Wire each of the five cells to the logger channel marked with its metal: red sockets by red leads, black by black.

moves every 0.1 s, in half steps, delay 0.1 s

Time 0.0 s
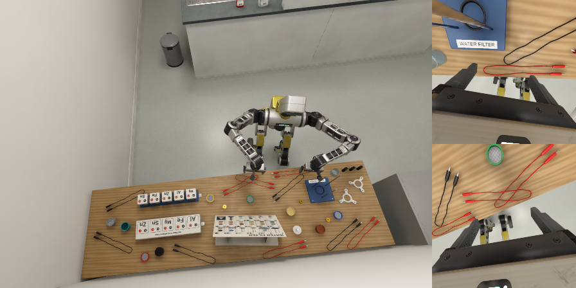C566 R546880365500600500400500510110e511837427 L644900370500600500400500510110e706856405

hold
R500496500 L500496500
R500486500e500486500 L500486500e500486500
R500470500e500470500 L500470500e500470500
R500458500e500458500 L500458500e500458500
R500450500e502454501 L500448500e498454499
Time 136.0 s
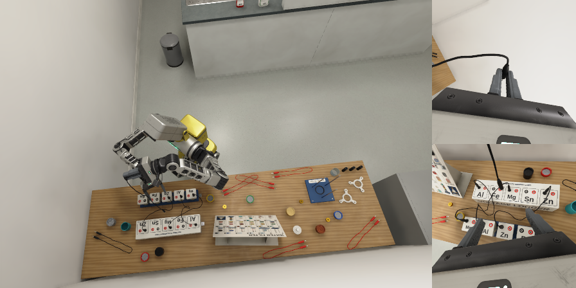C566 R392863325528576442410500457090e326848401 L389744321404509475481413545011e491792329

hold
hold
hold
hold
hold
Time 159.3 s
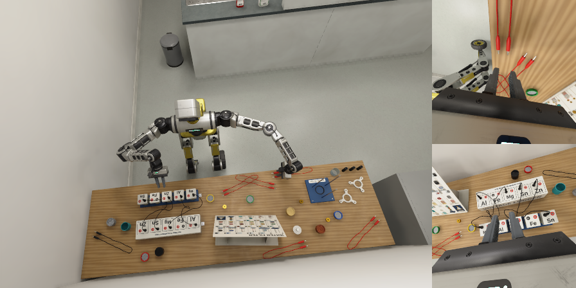C566 R402844334506577437400500491023e339838388 L594901372464593506499506400023e573839427

L545510533492482508500e504512514
L536506527493486504500
L526504520495490503500
L515502513498494501500
hold
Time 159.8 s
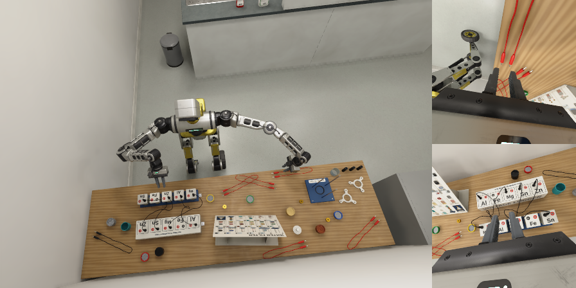C566 R402844334506577437400500491023e339838388 L604904379458591495513500401023e574842429

hold
hold
hold
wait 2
L488522499
L473544499
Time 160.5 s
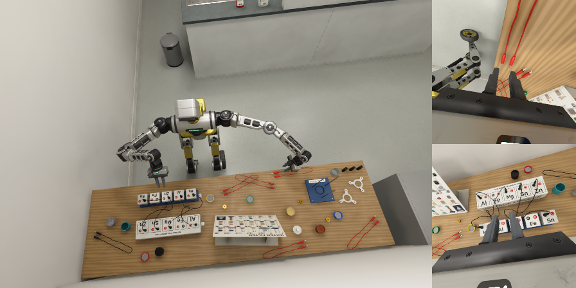C566 R402844334506577437400500491023e339838388 L604904379458591494513500401023e574842430

L465558500
L463560498500498500500
L470552498
L477540500
L485532500
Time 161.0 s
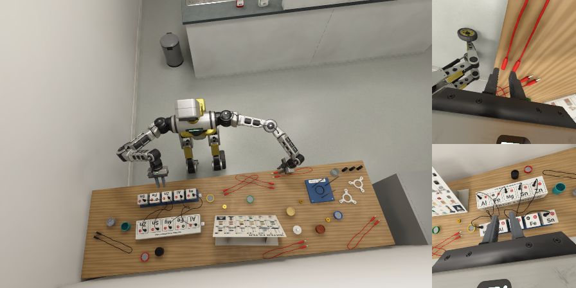C566 R402844334506577437400500491023e339838388 L596918379458591494514500401023e575845435

L488530499
L490530497
L492528498
L496518499
L499506498
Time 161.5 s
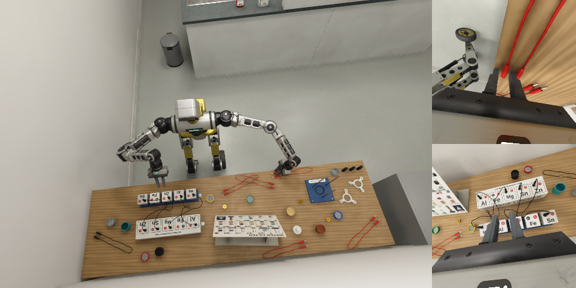C566 R402844334506577437400500491023e339838388 L593926379458591494514500401023e575847433

hold
hold
L501500498500500500477
hold
hold
hold
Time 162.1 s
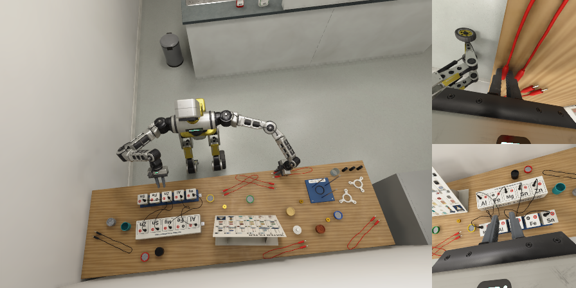C566 R402844334506577437400500491023e339838388 L593926378458591494514500401011e575847433

hold
hold
R500500500500500500540 L500472500
R500500500500500500540 L501442498
R500500500500500500540 L498418493
R500500500500500500529 L495408488499500498500
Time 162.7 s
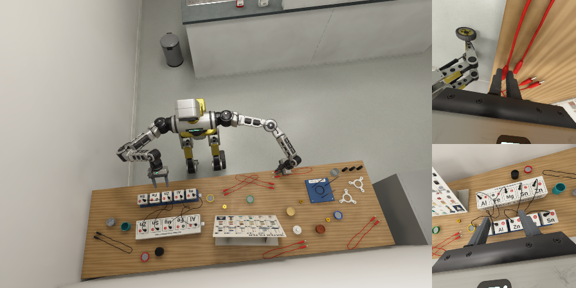C566 R402844334506577437400500491063e339838388 L593916378458591494514500401011e576844437

L494400471494500490500
L490394454490500485500
L488388440487500480500
L486382434486498477500
L485376435482498476500
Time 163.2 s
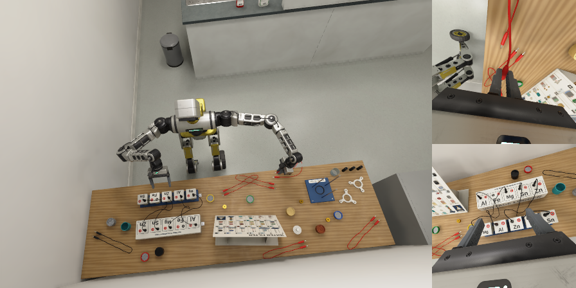C566 R402844334506577437400500491090e339838388 L590887365472595485514489402011e576838439

L485372442480496476500
L486370453478494475500e494462492
L486366461478490475500e492460498
L486362469475488476500e492462498
L486360477474488476500e492466500
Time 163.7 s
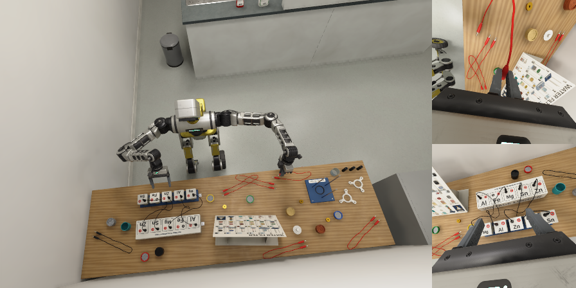C566 R402844334506577437400500491090e339838388 L586851353496593465516466407011e574829437

L487360488471486477500e492466506
L485358500471484477500
L483358510469482479500
L483360516466482480500
L481360524466482482500
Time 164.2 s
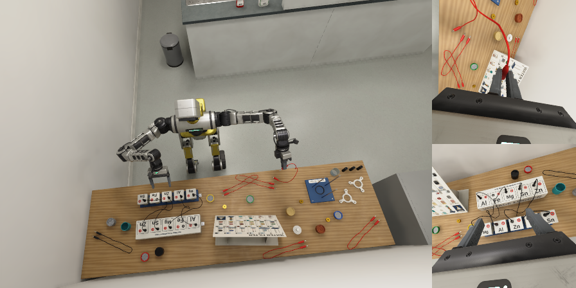C566 R402844334506577437400500491090e339838388 L582814354520578441519438424011e572820439

L477362529465482484500
L467364528464484481500e484458514
L457366519464488479500
L437374503469498479500
L416386487473506478500e470454475
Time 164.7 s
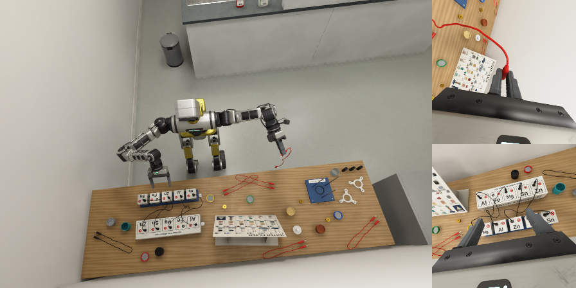C566 R402844334506577437400500491090e339838388 L572778359539551423514415450011e567808440

L397404473477514477500
L384420463481520478500
L378430461483524479500
L373438464483526479500
L368446469483526481500
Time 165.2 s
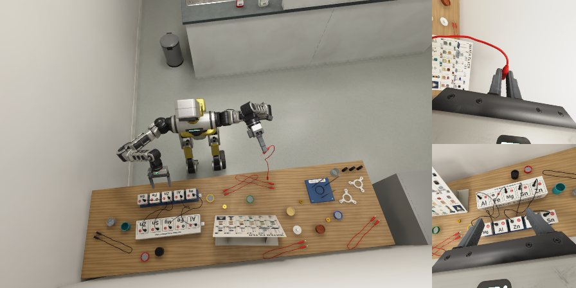C566 R402844334506577437400500491090e339838388 L541756351532529410488407466011e557796432

L362452473485528481500
L358456479484530483500e455466481
L359462485485530485500
L361468492487530488500
L367474493487530488500
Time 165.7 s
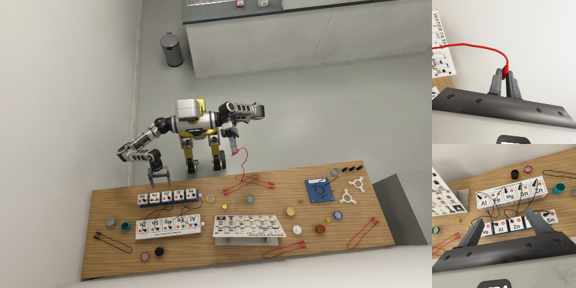C566 R402844334506577437400500491090e340838388 L504745347510513401468407484011e544788426

L391482494490524491500
L424488497493518494500
L461494499
L487496501498504499500
L500498500
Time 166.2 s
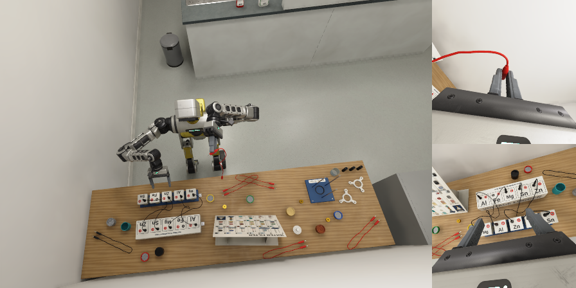C566 R402844334506577437400500491090e340838388 L486742346497507400462408494011e538785423

hold
hold
L502500501
hold
L502500501
